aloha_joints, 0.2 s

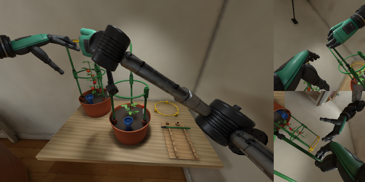R joints 89 10 -57 105 11 -69 -35, 590 92 535, 98 -19 0, 19 98 0, 6, tips 16 36 124, 24 57 126, 6 58 125, -10 43 55, -22 42 50. L joints 61 45 -4 98 92 -66 -21, 586 231 492, 48 -53 -70, -48 51 -71, 95, tips 15 9 124, 21 -101 126, 4 -102 125, -13 -103 122, -28 -101 104. Torso joints 201. Base. Head -4 19. Camera 174 -7 574, 87 -7 -49, -7 -100 1
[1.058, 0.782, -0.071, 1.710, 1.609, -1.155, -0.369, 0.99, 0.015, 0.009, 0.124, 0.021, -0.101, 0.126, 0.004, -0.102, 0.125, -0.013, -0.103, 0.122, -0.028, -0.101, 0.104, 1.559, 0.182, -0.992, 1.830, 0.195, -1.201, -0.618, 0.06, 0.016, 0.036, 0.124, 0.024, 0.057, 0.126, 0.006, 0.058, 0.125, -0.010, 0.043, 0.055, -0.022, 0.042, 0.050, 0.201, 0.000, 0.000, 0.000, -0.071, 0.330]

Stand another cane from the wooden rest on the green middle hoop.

[1.058, 0.782, -0.071, 1.711, 1.609, -1.155, -0.369, 0.99, 0.015, 0.009, 0.124, 0.021, -0.103, 0.126, 0.004, -0.102, 0.125, -0.013, -0.103, 0.122, -0.028, -0.102, 0.104, 1.543, 0.188, -1.000, 1.841, 0.180, -1.196, -0.610, 0.00, 0.016, 0.042, 0.122, 0.024, 0.053, 0.125, 0.006, 0.055, 0.124, -0.010, 0.043, 0.056, -0.021, 0.042, 0.051, 0.201, 0.000, 0.000, 0.000, -0.072, 0.332]
